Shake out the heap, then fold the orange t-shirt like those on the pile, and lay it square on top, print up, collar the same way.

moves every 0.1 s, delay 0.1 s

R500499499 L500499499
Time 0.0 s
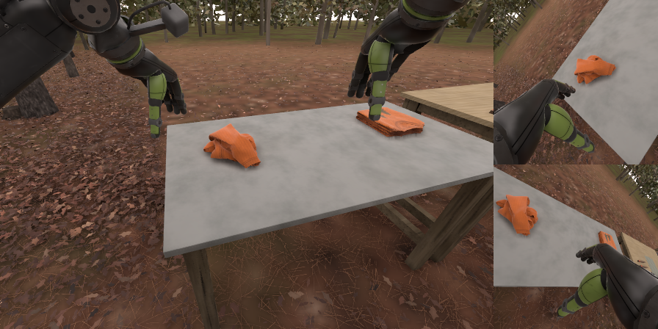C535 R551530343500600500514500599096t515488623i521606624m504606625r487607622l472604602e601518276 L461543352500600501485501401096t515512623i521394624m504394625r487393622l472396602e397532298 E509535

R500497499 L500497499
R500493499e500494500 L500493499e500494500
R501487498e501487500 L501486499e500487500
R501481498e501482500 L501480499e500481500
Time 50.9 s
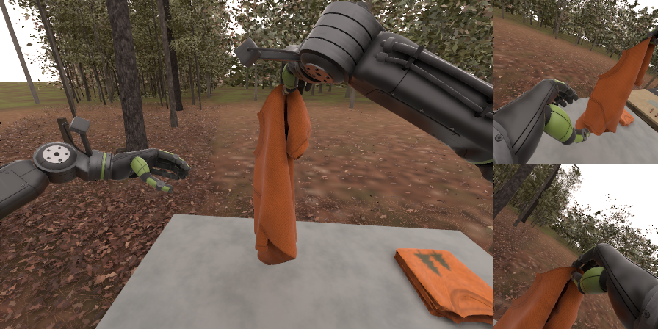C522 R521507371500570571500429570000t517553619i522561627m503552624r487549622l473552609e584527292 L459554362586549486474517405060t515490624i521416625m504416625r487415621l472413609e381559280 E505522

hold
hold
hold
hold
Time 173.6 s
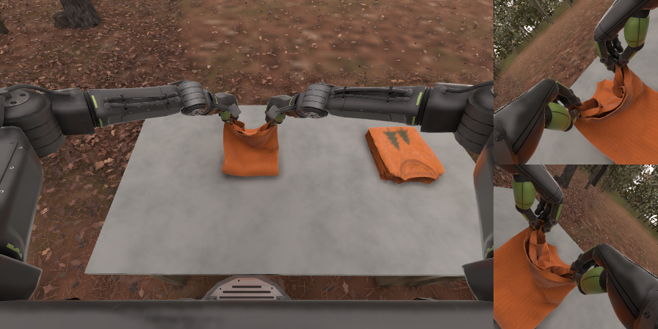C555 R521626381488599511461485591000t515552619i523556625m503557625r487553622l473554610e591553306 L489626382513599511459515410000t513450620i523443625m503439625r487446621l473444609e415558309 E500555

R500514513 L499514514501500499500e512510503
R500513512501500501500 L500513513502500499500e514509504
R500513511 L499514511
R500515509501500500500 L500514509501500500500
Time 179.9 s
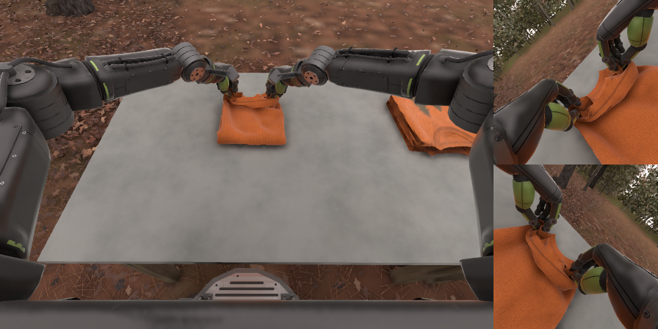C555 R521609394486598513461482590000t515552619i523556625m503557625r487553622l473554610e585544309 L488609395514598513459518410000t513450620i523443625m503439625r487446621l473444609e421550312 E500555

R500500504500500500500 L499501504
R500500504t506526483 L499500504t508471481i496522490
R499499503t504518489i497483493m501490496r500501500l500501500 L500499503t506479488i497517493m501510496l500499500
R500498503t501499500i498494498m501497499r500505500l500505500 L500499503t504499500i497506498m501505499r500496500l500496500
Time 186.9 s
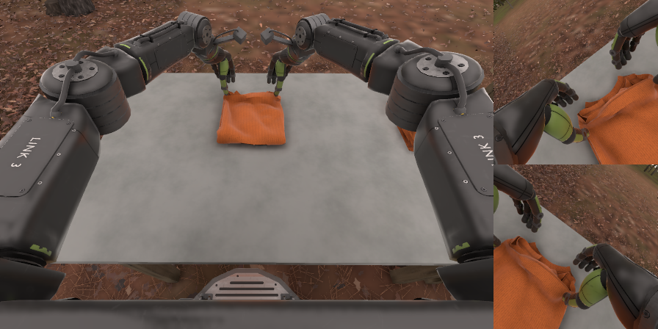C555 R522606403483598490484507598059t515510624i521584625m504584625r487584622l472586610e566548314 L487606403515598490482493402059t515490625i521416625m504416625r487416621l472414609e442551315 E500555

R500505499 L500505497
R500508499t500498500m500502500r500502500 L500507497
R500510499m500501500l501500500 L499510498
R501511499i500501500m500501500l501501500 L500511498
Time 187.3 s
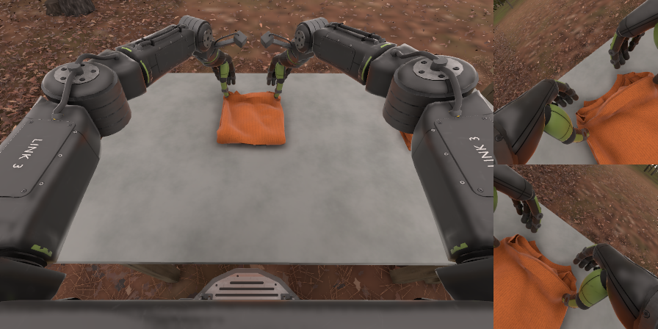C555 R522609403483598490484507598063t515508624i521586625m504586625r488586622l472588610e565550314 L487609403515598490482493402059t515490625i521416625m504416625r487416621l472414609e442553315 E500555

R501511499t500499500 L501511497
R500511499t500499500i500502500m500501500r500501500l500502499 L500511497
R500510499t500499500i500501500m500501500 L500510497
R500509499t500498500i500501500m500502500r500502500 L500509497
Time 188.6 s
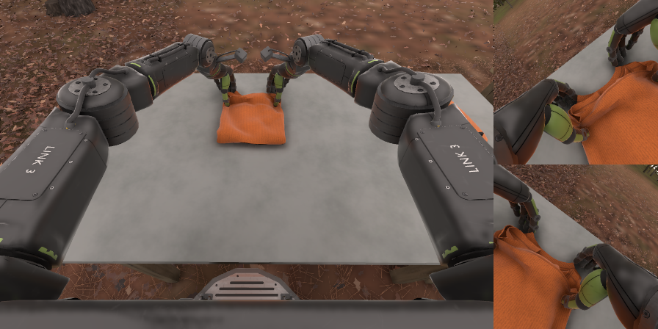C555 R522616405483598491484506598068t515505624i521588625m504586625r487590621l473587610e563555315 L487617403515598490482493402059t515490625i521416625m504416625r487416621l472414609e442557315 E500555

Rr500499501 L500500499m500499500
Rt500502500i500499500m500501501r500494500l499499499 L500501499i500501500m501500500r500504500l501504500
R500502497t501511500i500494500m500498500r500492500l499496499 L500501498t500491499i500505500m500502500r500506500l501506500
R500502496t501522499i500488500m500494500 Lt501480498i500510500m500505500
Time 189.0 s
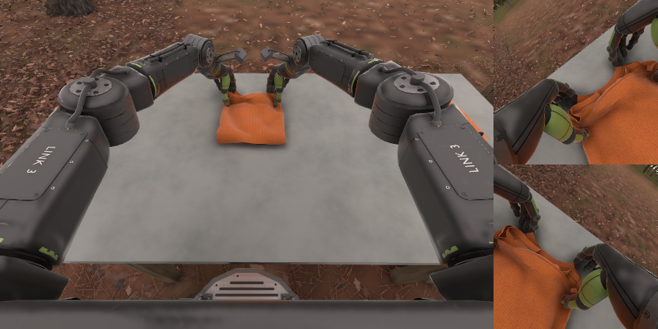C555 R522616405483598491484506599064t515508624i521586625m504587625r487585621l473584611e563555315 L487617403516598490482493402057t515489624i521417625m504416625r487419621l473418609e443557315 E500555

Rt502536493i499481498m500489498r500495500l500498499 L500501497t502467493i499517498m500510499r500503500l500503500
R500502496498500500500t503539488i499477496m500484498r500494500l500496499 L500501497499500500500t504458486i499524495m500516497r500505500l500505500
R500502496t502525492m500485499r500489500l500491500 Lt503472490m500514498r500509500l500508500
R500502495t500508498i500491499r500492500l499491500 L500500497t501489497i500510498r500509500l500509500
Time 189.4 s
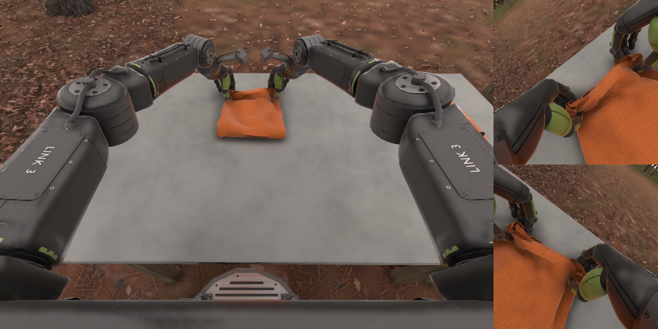C555 R522616404483598490484507598006t518546616i520564623m504571623r487578621l473578609e563555315 L487617402516598489482492402006t518454617i520435623m504431623r487426621l473424609e443557315 E500555

Rt499494503i500500501m500498500r500494500l500496500 Lt499502501i500504499m500502500r500504500l500504500
R500501495t498482506i501506502m500504501r500499500l500501500 Lt498514505i500497501m500497501r500499500l500499500
R500501496498500500500t498474507i501512502m500508502r500503500l500505500 L499500497499500500500t498523506i500492502m500494502r500496500l500495500
R500501496t498478505i501508502m500504502r500501500l500502500 Lt498521506i501493502m500497502r500498500l500498500
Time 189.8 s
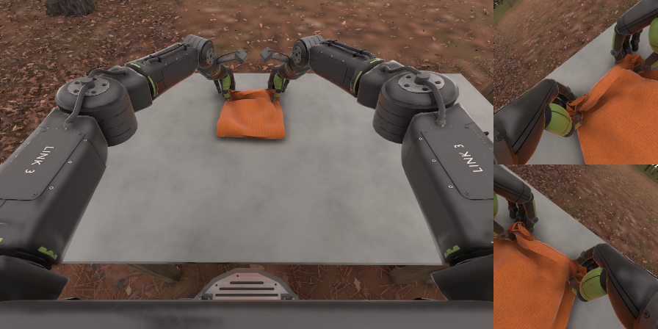C555 R522617403484598489484508598025t516531623i521570625m504572625r487574621l472576609e564555315 L487617402516598489482491402019t516465622i520432625m504430624r487429621l473426609e442557315 E500555

R500502496t499484502 L500500497t498517503
R500502496t499493501i500498500m499499501r500497501l500497500 Lt499505502i501500500m500499501r500504500l500504500
R500502496r500497500 L500501497t499503501i500502500m500502500r500502500l500503500
R500503495498500499500t500505500i500496499m500496500r500495500l500496500 L500501497499500500500t500497500i500505500m500504500r500504500l500504500
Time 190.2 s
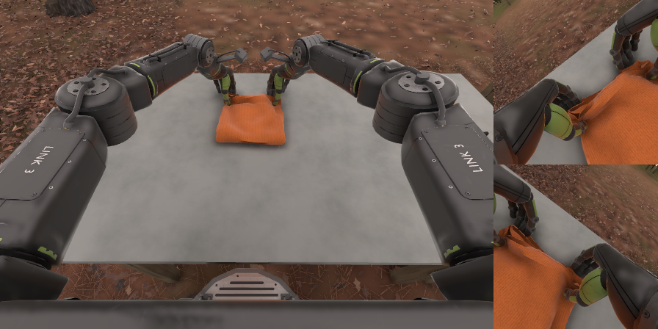C555 R522616403483598489484508598041t515517625i521572626m504573625r487572622l472575609e564555315 L487617402516598488482491402033t515477625i522429626m504429625r487430621l473428609e442557315 E500555

Rt502520496i499491498m500496499r500494500l500494500 Lt501488497i499506499m500504499r500505500l500505500
R500503495t503536488i499482495m500492497 L500501497t502476493i499512497m500506498r500506500l500505500
Rt505544479i499477492m500489496r500496500l500495500 L500501497t503465486i499517494m500509497l500504500
R501502496t504532483i499481493m501489497r500496500l500496500 L500501498500500501500t504463481i499520492m500511496r500503500l500503500
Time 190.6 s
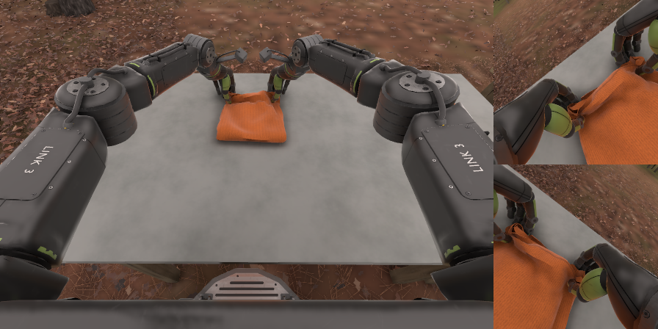C555 R522617402484598488484509598005t516543618i521561623m504565622r488567621l472568609e564555315 L488617401516598487482490402006t517459620i521439623m504436624r487436621l472434609e442557315 E500555

R501502496498500500500t503524488m501492499r500495500l500496500 Lt504471484m500510497r500503500l500503500
R501502496i500480493m500492499r500495500l501496500 L500500498499500500500i500519493r500503500l500503500
R500502496t504524487i501478492m500491498r500496500l501496500 Lt504472484i500520493m501509497r500503500l500503500
Rt504525486i500476491m500490497r500496500l500496500 L500500497t504472483i500521492m501510497r500503500l500503500
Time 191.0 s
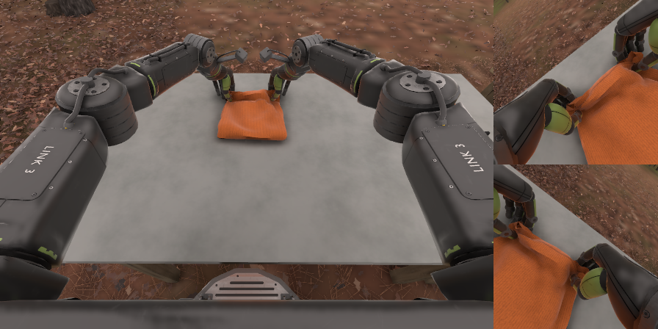C555 R522617402484598487484510598002t517546619i522562624m504562624r488561621l473563609e565555315 L487617401515598486482489402002t517456620i520438624m504438624r487439621l472437609e442557315 E500555

R500502496499500500500t503526485i497476491m501489496r500496500l500496500 Lt503471483i500522491m501511496r500503500l500503500
R500502495i495476490l500496500 L500501497i500523491
Rt504527484i498474490m500489496r500498500 L500501497499500500500m500511496r500502500l500502500
Ri499474489m500489496r500498500l500498500 Lt503470482i498524490m500512496l500502500
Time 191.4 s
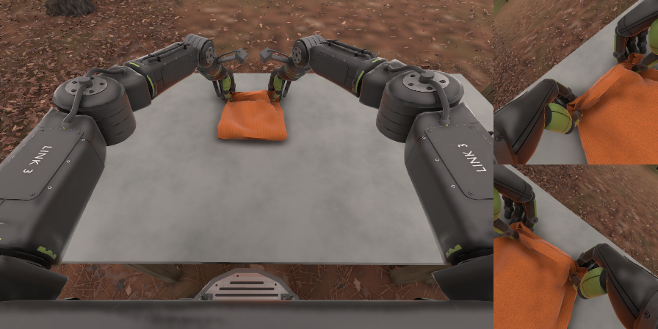C555 R522617401484598487484511598000t517546619i528560625m504561624r488557621l472558609e566554315 L488617400515598486482488402001t516455620i517438625m504440624r487443621l472440609e442557315 E500555

R500502496499500500500t503528483i492477490m500487495l500498500e497498502 Lr500502500
Rt504529483i495475489r500498500 L499501497e502498501
R501502496499500499500e498501500 Li502525490m501512495l500501500e502497501
Ri496473488m501487495r500498500l500499500e499505501 L500501498
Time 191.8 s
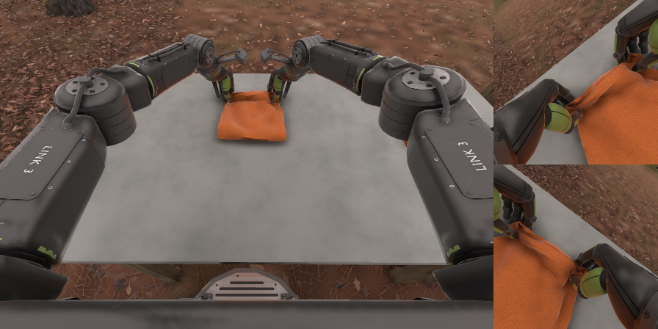C555 R522618400484598486484511598000t515546620i522561626m503561625r488555621l472556609e565554314 L487619400515598485482488402001t518455620i520438625m504440625r487444621l472442609e442557315 E500555

Rt506529482m501486495l500498500 Lt503469481i500526489r500501500l500501500e504503501
Li495525489m501512495l500501500
R501503498t506530482i498472488r500499500
Ri498471487 Li501527489r500501500
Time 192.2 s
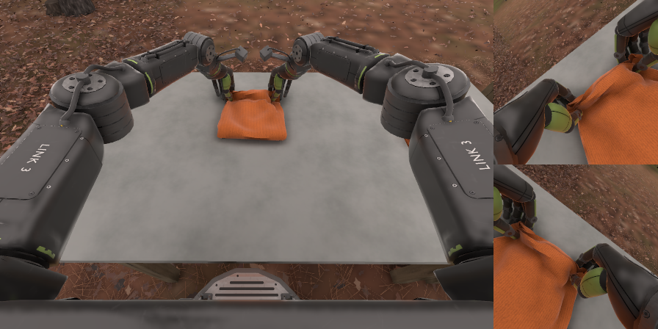C555 R522616400484598486484511598000t515546620i521561626m503559625r488553621l472555609e565552315 L487616400515598485482488402000t519454620i520437626m504442625r487445621l472443609e441556316 E500555

Rt506531481m502487494r500499500l500499500 Ll500501500
Rm502486494r500498500
Li501528488r500501500
Lt503469481
hold
Ri498471487 Lm500512494
hold
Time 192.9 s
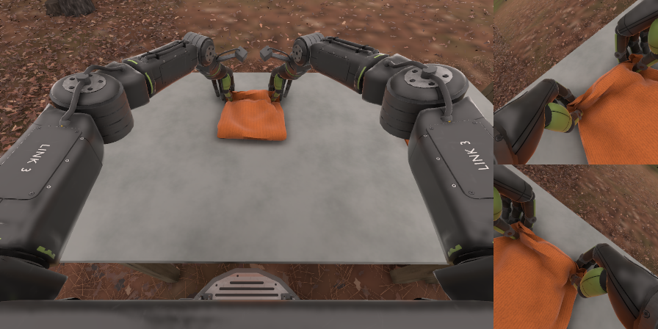C555 R522616401484598486484511598000t515546620i522561626m504559625r488551621l472554609e565552315 L487616400515598485482488402000t518454621i519437626m504442625r487447621l472444609e441556316 E500555

R500503498 Ll501501500
R500501497t505532480l500499500 L500499499t503468480
R500497497 L499495498m502512495
R500492496i496471486 L499490497
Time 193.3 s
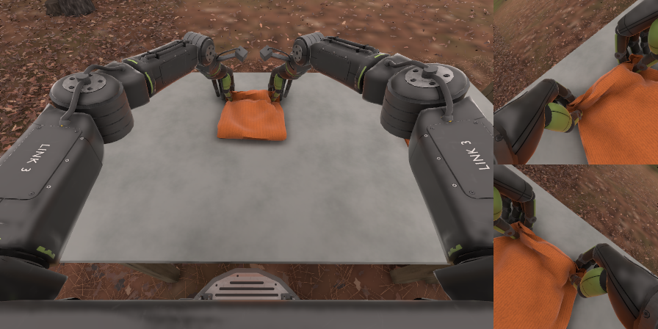C555 R522615400484598486484512598000t516546621i523560627m504559626r488551621l472553609e566552314 L487616399515598485482488402000t518454621i519437626m503442625r487447621l473445609e441555315 E500555

R500486496m501485493 L499485497r500501500
R500482495t504527485i497474489m501487494 L500480496t502474485i501526490m502510495e497487500
R500479495501500500500t503520491i497479492m500489496 L500478495501500500500t501481490i501522492m501508496
R500479495t502513495i498483494m500492497 L500479495t500488495i503517495m501506498
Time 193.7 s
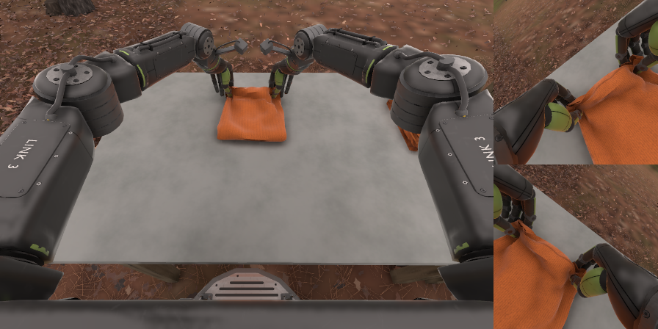C555 R522609399485598486484511598000t515545621i521561627m504559626r488551621l472553609e569547314 L487609398515598486482489402000t518454621i517437626m504442625r487448621l473445609e437550315 E500555

R500481494501500501500t502513495i499482494r500499500 L500481494501500500500t500488495
R500480492l500499500 L500480493l500501500
R500480490501500500500m500492496 L500479491501500500500
R500478487502500500500t502515494 L500477487502500499500
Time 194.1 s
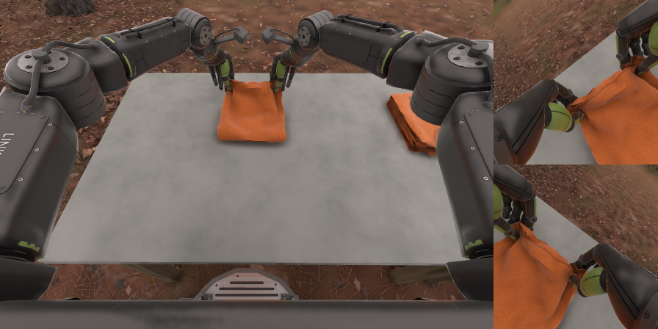C555 R522601396484598488484510598001t515544622i522560627m504558626r488550621l472552609e574542312 L487601396515598487482490402000t520456622i522438626m504443626r487448621l473446609e433545314 E500555

R500476484 L499476484502500499500
R499476482502500501500e516480492 L499477482502500500500t498484493i498517494m500506497e483483493
R499478481503500501500 L500478482502500500500t498485493e485481493
R500480482 L500479484502500499500t498486494i499516494
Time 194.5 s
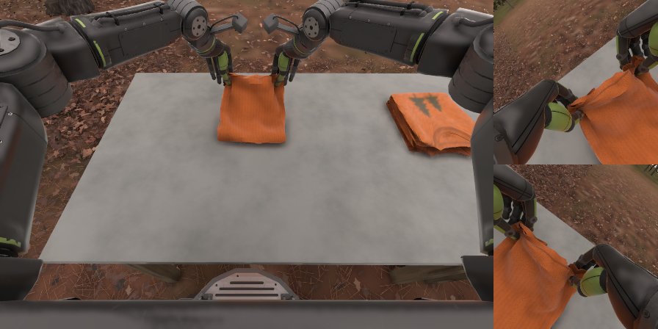C555 R522592389483598492484506599001t515544622i522560627m503558626r488550621l472552609e582533308 L487592389516598491482494402000t519456622i520438627m504443625r487448621l473446609e424537312 E500555

R500483484501500500500 L500482485502500499500
R500487488501500500500 L500487489
R500491492 L499491493
R500495496 L500496496
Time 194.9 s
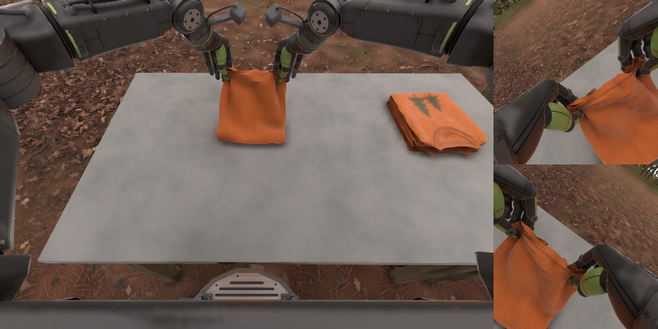C555 R522586385483598493484504599000t515544622i522560627m503558626r488550621l472552609e586529306 L487586385516598493482496402000t519456622i521438626m503443625r487448621l473446609e420533310 E500555

hold
hold
hold
L500498498501500500500
R500499499501500500500
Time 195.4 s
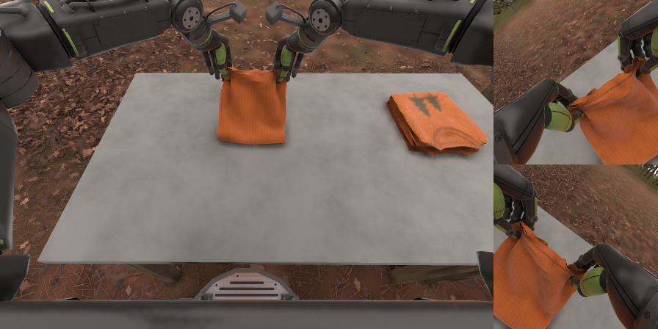C555 R522586384483598493484504599000t515544622i522560627m503558626r488550621l472552609e586529306 L487586384516598493482496402000t519456622i521438626m503443625r487448621l473446609e420533309 E500555

R500496498 L500496498
R500492496501500500500 L500493497501500500500
R500487494503500501500 L500487494503500499500
R500481492504500501500 L500481492504500499500
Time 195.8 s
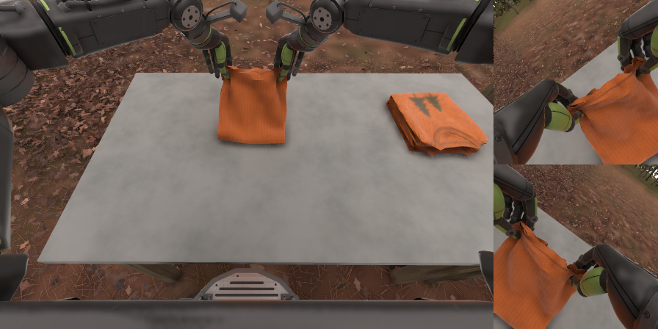C555 R522583383482598495484502599000t515544622i522560627m503558626r488550621l472552609e587527304 L487583383517598495482498402000t519456622i521438626m503443625r487448621l473446609e418532308 E500555

R500476490505500501500 L500476490505500499500
R500474490505500501500e507485491 L499473490505500499500
R499474491506500501500 L499474491505500499500
R500475493506500501500 L500476493506501499500
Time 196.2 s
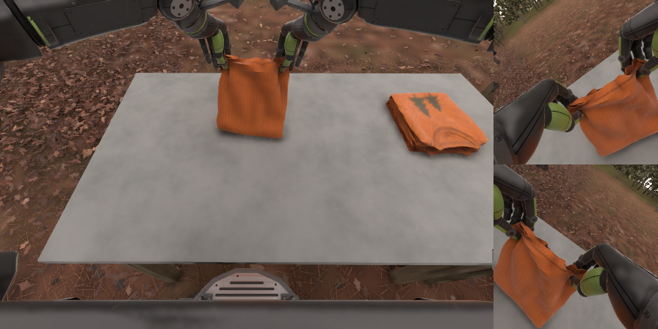C555 R522573380481598503484494599000t515544622i522560627m503558626r488550621l472552609e591521300 L487573380518598503482506402000t519456622i521438626m503443625r487448621l473446609e414527306 E500555

R500478496505500501500 L500479496506500499500e496490494
R500480499505500501500 L500480499505500499500e498490495
R500482501505500501500 L499482501505500499500
R500483504506500501500 L499482503505500499500
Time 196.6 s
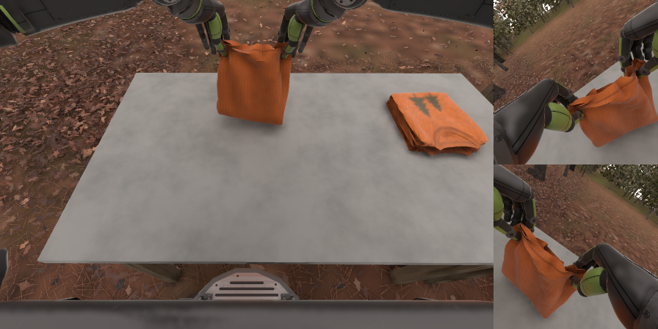C555 R522564380480597511484486598000t515544622i522560627m503558626r488550621l472552609e593518298 L487564380520597511482514403000t519456622i521438626m503443625r487448621l473446609e412523303 E500555

R500484505506500500500 L499484505506500499500
R500484506506500501500 L500484507506500499500
R500486507506500501500 L500486507506500499500
R500488508506500501500 L500487508506500499500
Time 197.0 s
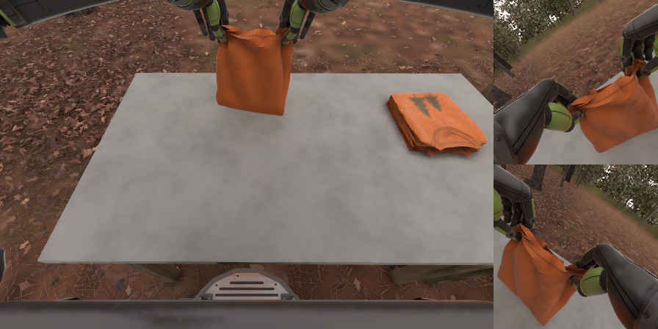C555 R522558383479596520484477596000t515544622i522560627m503558626r488550621l472552609e593517297 L487558384521596519482523404000t519456622i521438626m503443625r487448621l473446609e412522303 E500555

R500489510507500501500 L500489509507500499500
R500490512507500501500e496499502 L500490512507500499500
R500491515507500501500e495500503 L499491515507500499500
R500491518508500501500e494503505 L499491518508500498500
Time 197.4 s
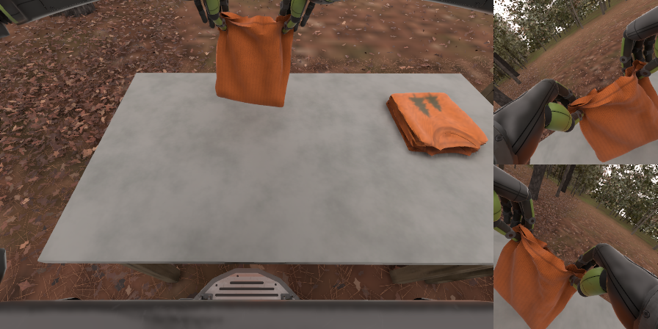C555 R522554389477593529485467593000t515544622i522560627m503558626r488550621l472552609e592517298 L487554390523593528483532407000t519456622i521438626m503443625r487448621l473446609e413522303 E500555

R501493521509500502500e494505506 L500492521509500498500
R501493522509500502500e493507507 L500493522509500499500
R501493521508500501500 L500494521508500499500
R500494519507500501500 L499494519507500499500
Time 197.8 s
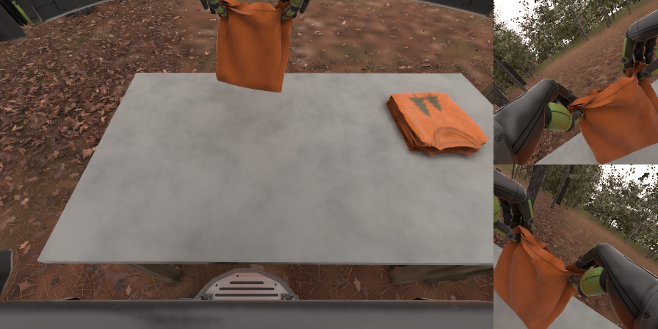C555 R522551400475588540485456589000t515544622i522560627m503558626r488550621l472552609e589519300 L487551400525589539483544412000t519456622i521438626m503443625r487448621l473446609e416524306 E500555

R500495515506500501500 L499494515506500499500
R500496510504500501500 L499496510504500499500
R500497505503501501500 L499498505503500499500
L500498501e503498501
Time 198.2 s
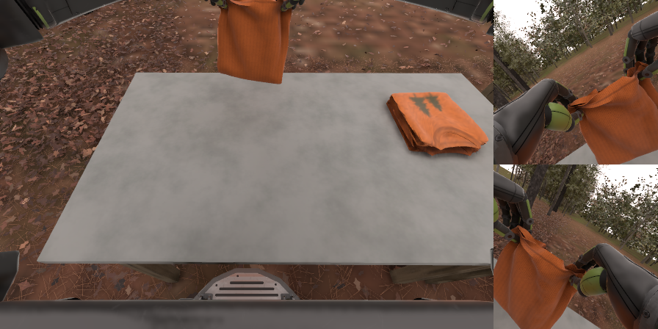C555 R522550405474585545486450586000t515544622i522560627m503558626r488550621l472552609e587521302 L487550405526586545484549415000t519455622i521438626m503443625r487448621l473446609e418526307 E500555

hold
hold
hold
hold
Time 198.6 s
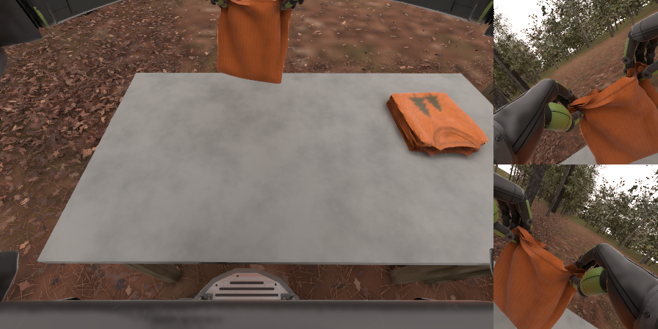C555 R522550405474585546486450585000t515544622i522560627m503558626r488550621l472552609e587521302 L487549405526585545484550415000t519455622i521438626m503443625r487448621l473446609e418525307 E500555

hold
hold
hold
hold
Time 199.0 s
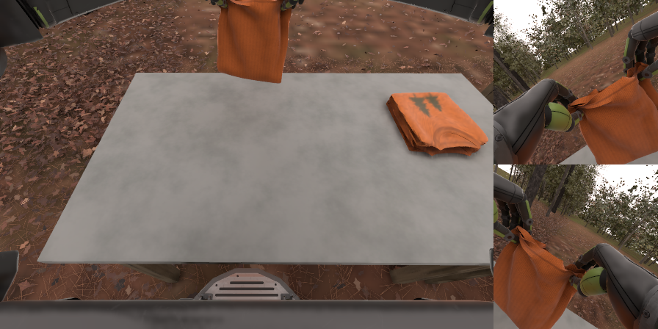C555 R522550405474585546486450585000t515544622i522560627m503558626r488550621l472552609e588521302 L487550405526585545484550415000t519455622i521438626m503443625r487448621l473446609e418525307 E500555

hold
hold
hold
hold
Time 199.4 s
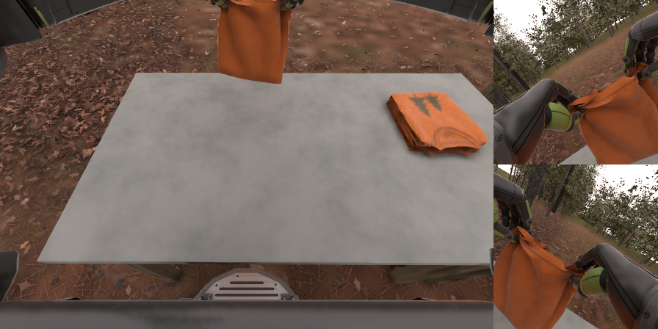C555 R522550405474585546486450585000t515544622i522560627m503558626r488550621l472552609e587521302 L487550405526585545484550415000t519455622i521438626m503443625r487448621l473446609e418525307 E500555

B500498500
B500494500
B499487500
B498479500
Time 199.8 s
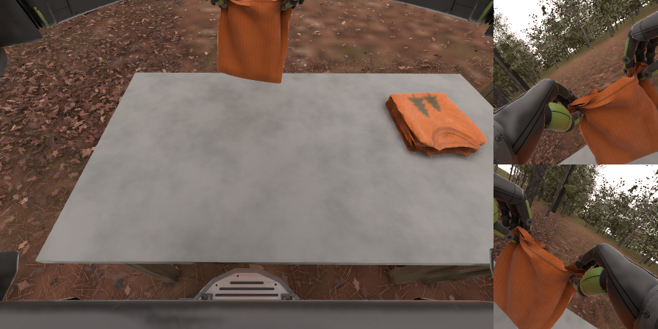C555 R523550405474585546486450585000t515544622i522560627m503558626r488550621l472552609e589521302 L488550405526585545484550415000t519455622i521438626m503443625r487448621l473446609e419525307 E500555

B498472500
B497466499
B496460499
B496454500
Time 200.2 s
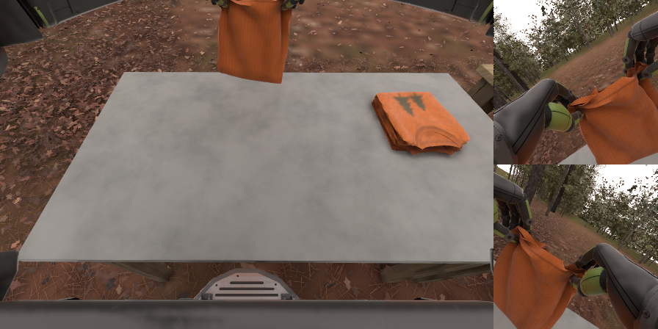C555 R523550405474585546486450585000t515544622i522560627m503558626r488550621l472552609e588521302 L488550405526585545484550415000t519455622i521438626m503443625r487448621l473446609e419525307 E500555

B496449500
B496444500
B495441500
B495438499
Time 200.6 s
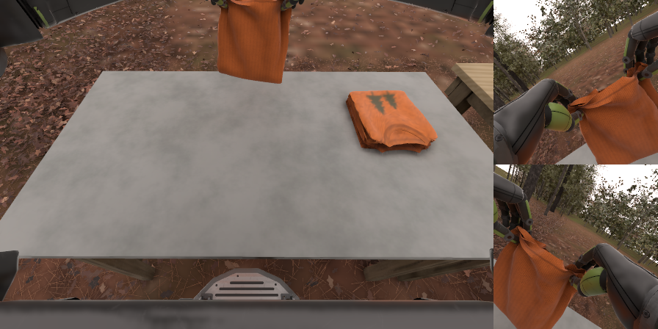C555 R522550405474585546486450585000t515544622i522560627m503558626r488550621l472552609e588521302 L488550405526585545484550415000t519455622i521438626m503443625r487448621l473446609e418525307 E500555

B495435499
B495433500
B494432500
B494432499
